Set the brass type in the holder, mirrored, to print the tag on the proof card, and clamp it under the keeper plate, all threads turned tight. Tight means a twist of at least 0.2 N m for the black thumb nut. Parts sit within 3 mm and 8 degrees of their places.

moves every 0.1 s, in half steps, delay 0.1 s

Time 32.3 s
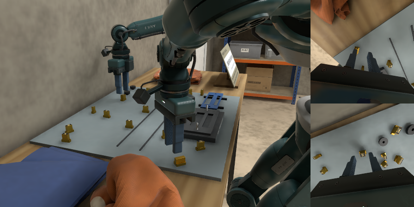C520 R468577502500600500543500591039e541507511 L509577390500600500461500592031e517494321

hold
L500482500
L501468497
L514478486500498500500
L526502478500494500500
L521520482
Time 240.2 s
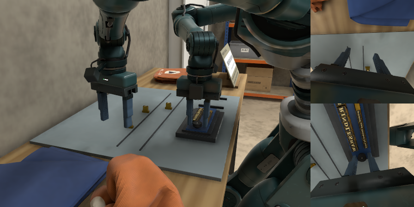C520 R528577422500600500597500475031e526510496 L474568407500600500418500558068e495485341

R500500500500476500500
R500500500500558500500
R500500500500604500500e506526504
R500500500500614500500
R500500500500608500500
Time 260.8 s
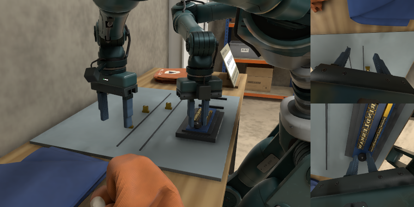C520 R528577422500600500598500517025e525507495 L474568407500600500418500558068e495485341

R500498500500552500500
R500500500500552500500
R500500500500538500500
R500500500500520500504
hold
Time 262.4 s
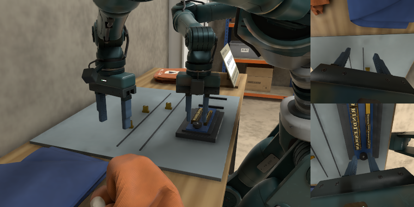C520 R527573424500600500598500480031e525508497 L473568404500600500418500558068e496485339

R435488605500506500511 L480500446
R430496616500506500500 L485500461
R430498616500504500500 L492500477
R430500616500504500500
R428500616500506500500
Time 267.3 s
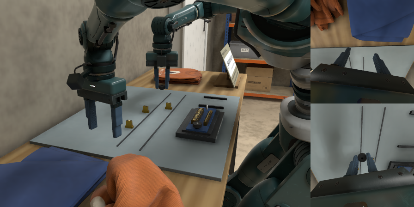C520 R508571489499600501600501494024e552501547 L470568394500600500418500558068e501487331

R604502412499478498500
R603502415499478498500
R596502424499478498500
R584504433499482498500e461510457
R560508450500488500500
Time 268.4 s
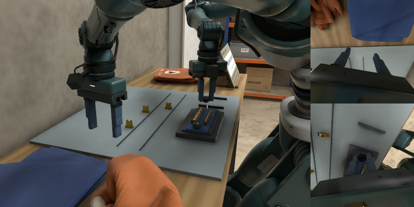C520 R541573461500600500598500518024e541506535 L470568394500600500418500558068e501487331

R503500484
R505500473
R504500477
R501500491
hold
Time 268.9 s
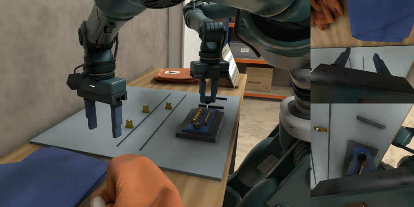C520 R541573457500600501598500518024e538507531 L470568394500600500418500558068e501487331

hold
hold
R500504500
R500508500
R500512500
R500512500
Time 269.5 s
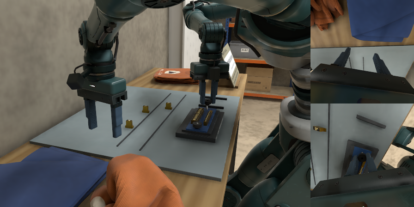C520 R541574457500600500598500518024e538507531 L470568394500600500418500558068e501487331

R500500500
hold
hold
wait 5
R499502498
hold
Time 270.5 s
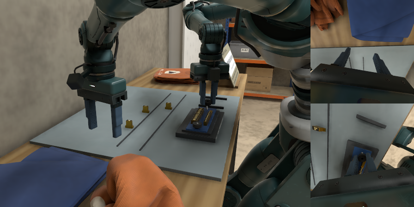C520 R541574457500600500598500518023e538508531 L470568394500600500418500558068e501487331

hold
R500502500
hold
R499502503
hold
R499504503
hold
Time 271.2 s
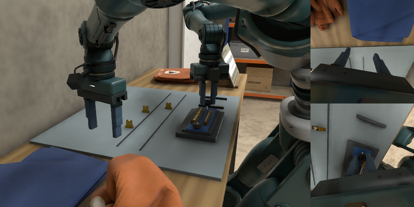C520 R541574457500600500598500518023e538508531 L470568394500600500418500558068e501487331

R500506500
R500508500
R500500500
hold
hold
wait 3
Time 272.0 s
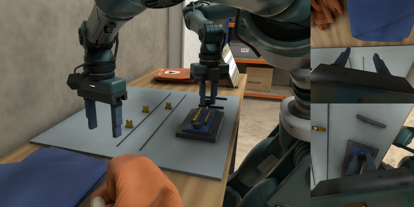C520 R541574457500600500598500518023e538508531 L470568394500600500418500558068e501487331

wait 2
R501502502
R499502503
R500504504
R499504503
R500504500
hold
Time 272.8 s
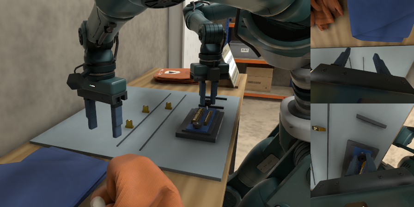C520 R541574457500600500598500518023e539508531 L470568394500600500418500558068e501487331

R501504497
hold
R500506500
R500508500
R500500500500500500500
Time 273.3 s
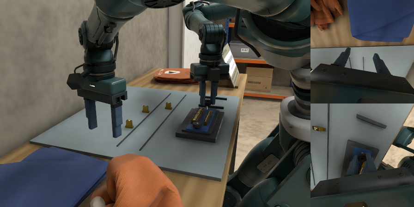C520 R541574457500600501598500518023e538508531 L470568394500600500418500558068e501487331

hold
hold
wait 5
R499502498
hold
R499504496
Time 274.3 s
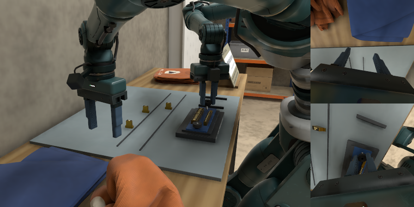C520 R541574457500600501598500518023e538508530 L470568394500600500418500558068e501487331

R499504498
R500500500500500500500
R499502498498500501500
hold
hold
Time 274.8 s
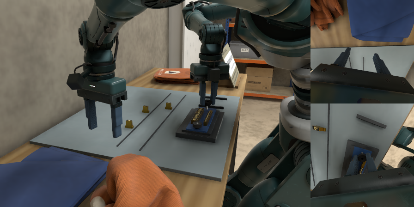C520 R541574457500600501598500518023e538508530 L470568394500600500418500558068e501487331

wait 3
R500504500
R501506504
hold
R500508506499500498500
hold
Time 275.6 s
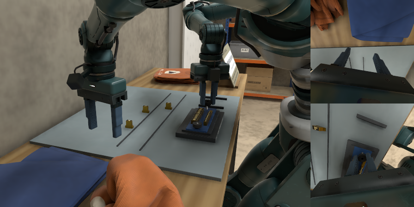C520 R541574457499600500598501518023e538508531 L470568394500600500418500558068e501487331

R500500500500500500500
hold
hold
hold
hold
hold
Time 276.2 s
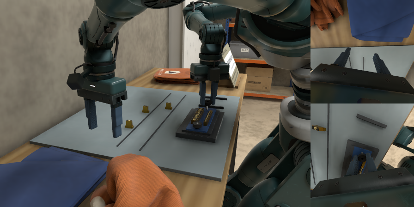C520 R541574457500600500598500518023e539508531 L470568394500600500418500558068e501487331

hold
R499502498
hold
R499504496
R500504494
R500500500500500500500
R498502501
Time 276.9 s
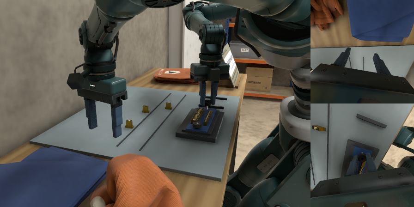C520 R541574457500600500598500518023e538508530 L470568394500600500418500558068e501487331

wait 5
R500500500
R499500503
R500498506
hold
hold
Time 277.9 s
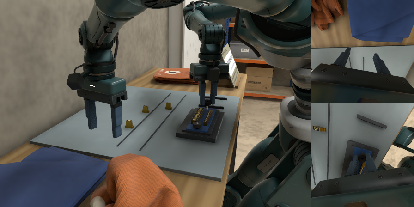C520 R541574457500600500598500518023e539508531 L470568394500600500418500558068e501487331

hold
R498498501496500500500
R498496501491500499500
R501496502484500497500
R502498499477500496500
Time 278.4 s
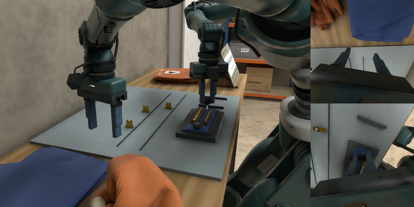C520 R541574458500600496598500518023e540508533 L470568394500600500418500558068e501487331

R500500500479500495500
R500500500484500497500
R500500500491500499500
hold
hold
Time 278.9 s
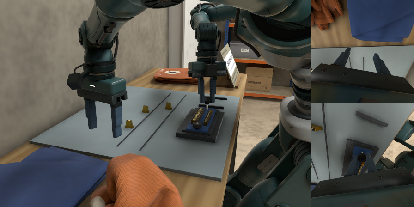C520 R541573458503598482598501518023e548510541 L470568394500600500418500558068e501487331

R501500497
R502500495
hold
hold
hold
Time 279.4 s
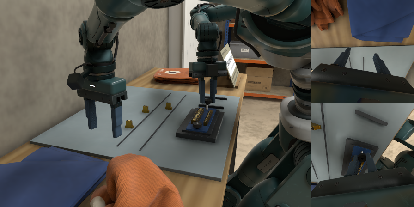C520 R541573457503598482598501518023e547510541 L470568394500600500418500558068e501487331

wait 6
R499500503
hold
hold
R500502500
R500506500
R500508500
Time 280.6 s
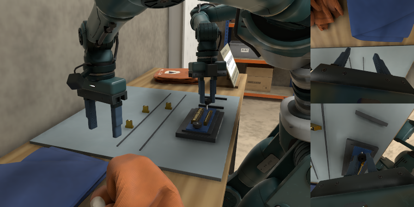C520 R541574458503598482598501518023e548510541 L470568394500600500418500558068e501487331

R500510500
R500508500
R500508500
R500508500
R500508500
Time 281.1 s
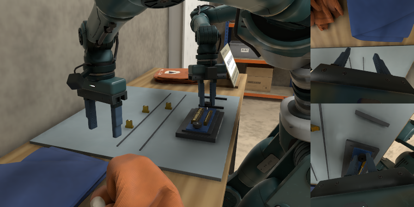C520 R541576458503598482598501518023e548511541 L470568394500600500418500558068e501487331

R500508500
R499508498
R500500500
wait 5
R500500500500500500510
R500500500500500500507
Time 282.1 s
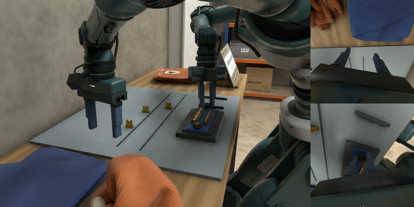C520 R541577458503598482598501518023e548512541 L470568394500600500418500558068e501487331

hold
hold
hold
R500500500510500503500
R500498500518500504500
R500498500525500504500
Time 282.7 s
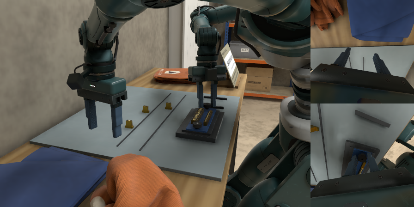C520 R541577458502599484598501518030e547512540 L470568394500600500418500558068e501487331

R498498501525500504492
R500500500516500503500
hold
R500500500
hold
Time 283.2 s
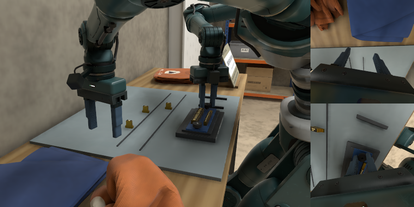C520 R541577458500600500598500518024e539510532 L470568394500600500418500558068e501487331

hold
R500500500500548500500
R500500500500596500500
R500500500500620500500
R500500500500622500500
R500500500500624500500
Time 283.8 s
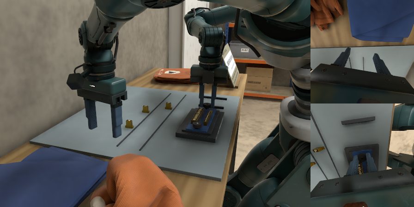C520 R541577458500600500594500465024e541515532 L470568394500600500418500558068e501487331

R500500500500626500500
R500500500500626500500e515534499
R502500499500608500507
R502500499500526500500
R500500500500436500500
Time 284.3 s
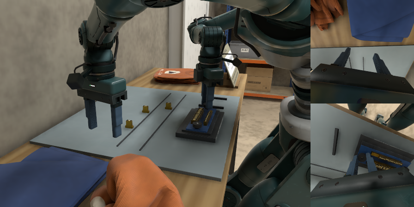C520 R541577458500600501514501401028e545524532 L470568394500600500418500558068e501487331

R498500501500386500500
R500500500500376500500
R502500499500374500500
R502500499500374500500
R500500500500374500500e485458499
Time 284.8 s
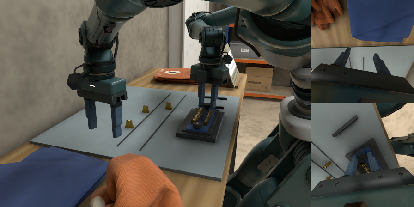C520 R541577458499600501584501445031e542517532 L470568394500600500418500558068e501487331

R500500500500392500491
R500498500500474500500
R500498500499566498500
R500498500499616498500
R500498500500624500500
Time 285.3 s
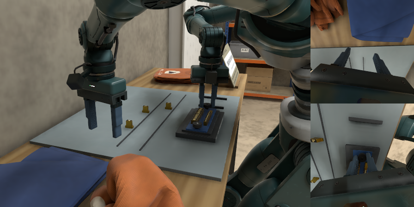C520 R541577458499600500599501487025e540513532 L470568394500600500418500558068e501487331

R500498500500624500500
R500498500500624500500
R500498500500626500500
R500498500500610500506
R500498500500526500500e502502499
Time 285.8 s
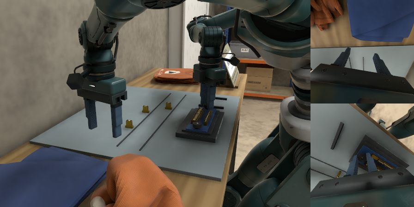C520 R541577458500600501532501405025e544523532 L470568394500600500418500558068e501487331

R502500499500436500500
R500500500500386500500
R500502500500376500500
R500500500500374500500
R500500500500374500500e484458497
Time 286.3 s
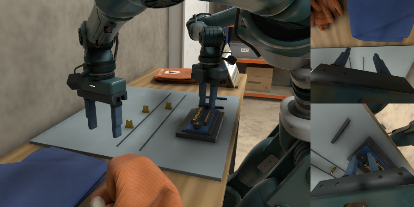C520 R541577458500600500569501428031e543519532 L470568394500600500418500558068e501487331

R502500499500374500500
R500500500500392500492
R500500500500474500500
R500500500500564500500
R500500500500614500500
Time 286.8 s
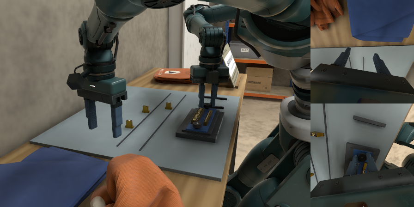C520 R541577458499600500600501505025e540511532 L470568394500600500418500558068e501487331

R500500500500626500500
R500500500498626501496e514532503
R500500500498624501500
R500500500500622500500
R500500500499614498500
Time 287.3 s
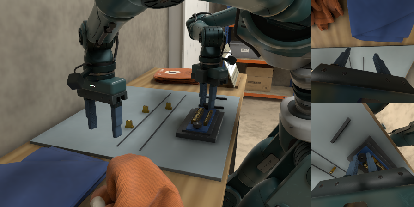C520 R541577458499600500553501415025e543520532 L470568394500600500418500558068e501487331

R500500500499574498500
R500500500500530500500
hold
hold
R500500500500452500510
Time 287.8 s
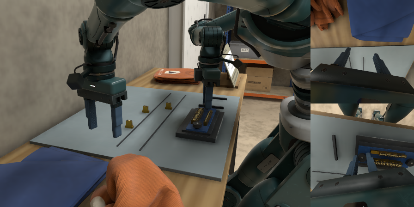C520 R541577458500600501500501400025e545525532 L470568394500600500418500558068e501487331

R500500500500404500506
R500500500500380500500
R502500499500376500500
R502500499500374500500e483456500
R500500500500374500500
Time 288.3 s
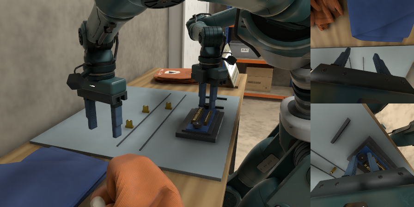C520 R541577458500600500569501428031e543519532 L470568394500600500418500558068e501487331

R500498500500376500500
R500500500500392500491
R500500500500474500500
R500500500500564500500
R500500500500616500500
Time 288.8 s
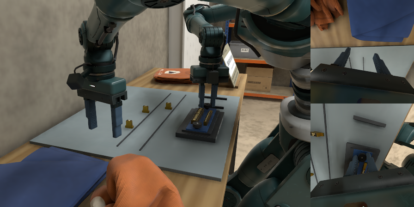C520 R541577458499600500600501505025e540511532 L470568394500600500418500558068e501487331

R500500500500626500500
R500500500500626500496
R500500500498624501500e513530501
R500500500498624501500
R500500500500608500510
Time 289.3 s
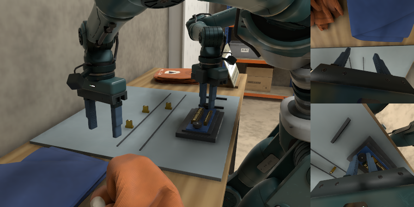C520 R541577458499600501552501415025e543520532 L470568394500600500418500558068e501487331

R500500500499526498505
R500500500500436500500
R500500500500386500500
R501500497500376500500
R500500500500376500500
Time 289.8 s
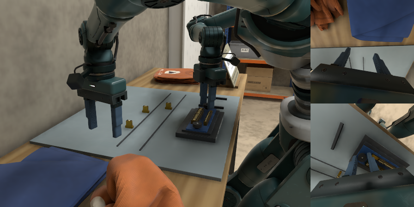C520 R541577458500600501552501415030e543520532 L470568394500600500418500558068e501487331

R500500500500376500500
R500500500500374500500e487460499
R500500500500390500492
R500500500500474500500
R500500500500566500500
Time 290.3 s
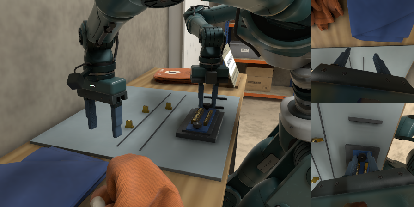C520 R541577458499600500600501505026e540511532 L470568394500600500418500558068e501487331

R500500500499614498500
R500500500500624500496
R500498500500626500500e511530502
R500498500500626500500
R500498500500626500500
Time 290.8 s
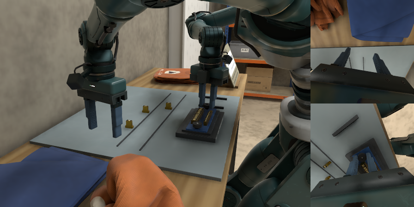C520 R541577458500600501570501429025e542518532 L470568394500600500418500558068e501487331

R500498500500608500510
R502498499500526500505
R502498499500436500500
R502498499500386500500
R502498499500374500500
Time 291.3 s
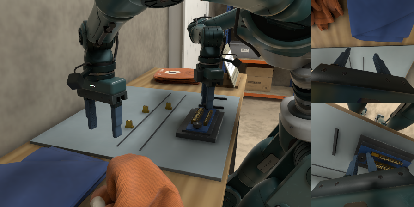C520 R541577458500600501532501405025e544522532 L470568394500600500418500558068e501487331

R500500500500374500500
R500500500500374500500
R500500500500376500500e486460497
R500500500500392500492
R500500500500474500500
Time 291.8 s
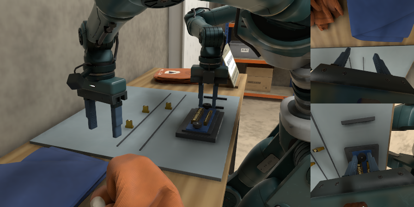C520 R541577458499600500599501487030e540513532 L470568394500600500418500558068e501487331

R500500500500564500500
R500500500500614500500
R500500500500624500496
R500500500500626500500e512532504
R500500500500626500500
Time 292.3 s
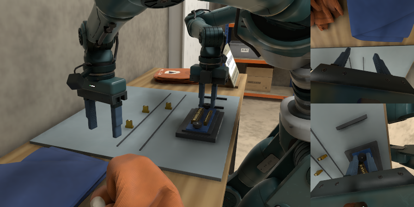C520 R541577458499600501584501446025e542517532 L470568394500600500418500558068e501487331

R500500500500624500500
R500498500498612501500
R502498499498572501500
R502498499500530500500
hold
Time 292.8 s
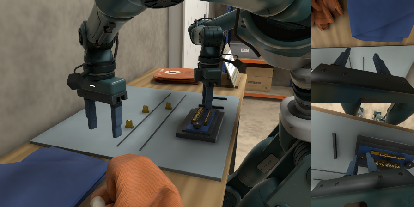C520 R541577458499600501503501400025e545525532 L470568394500600500418500558068e501487331

hold
R502498499499450498510
R502500499500404500505
R500500500500380500500
R500500500500376500500
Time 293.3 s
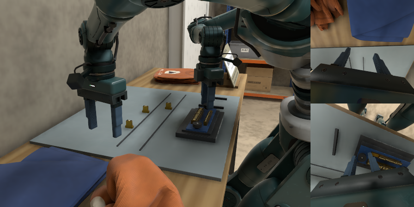C520 R541577458500600501532501405030e544522532 L470568394500600500418500558068e501487331

R498500501500374500500e483454500
R500500500500374500500
R500500500500376500500
R500500500500392500492
R500500500500474500500
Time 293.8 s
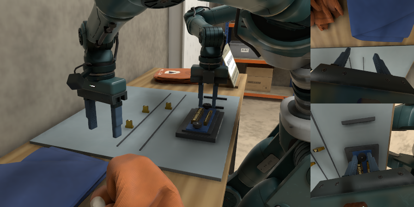C520 R541577458499600500599501487030e540512532 L470568394500600500418500558068e501487331

R500500500500564500500
R500500500500614500500
R500500500500624500500
R500500500500626500496
R500500500500626500500e513534501
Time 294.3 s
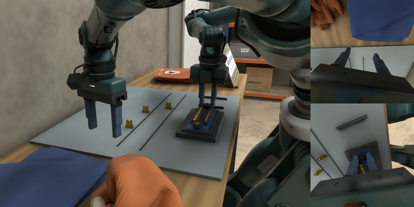C520 R541577458499600501584501446025e542517532 L470568394500600500418500558068e501487331

R500500500500626500500
R500498500500610500510
R502498499500526500505
R502500499500436500500
R500502500500386500500
